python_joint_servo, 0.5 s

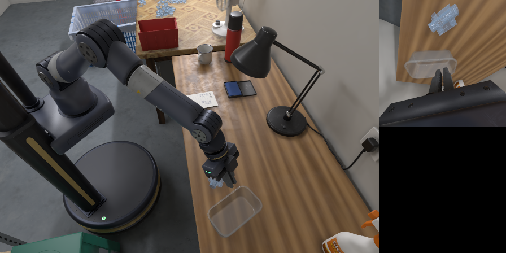R joints 84 63 49 -5 42 10, 126 -710 868, -1 -45 -89, 100 -2 0, 7. Torso joints 470. Camera -181 -812 1520, 49 40 -77, 60 -80 -3
arm.servo_j([1.459, 1.095, 0.849, -0.088, 0.733, 0.182])
arm.gripper.move(0.007)
torso.move(0.470)

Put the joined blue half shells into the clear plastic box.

arm.servo_j([1.451, 1.058, 0.940, -0.055, 0.687, 0.113])
arm.gripper.move(0.040)
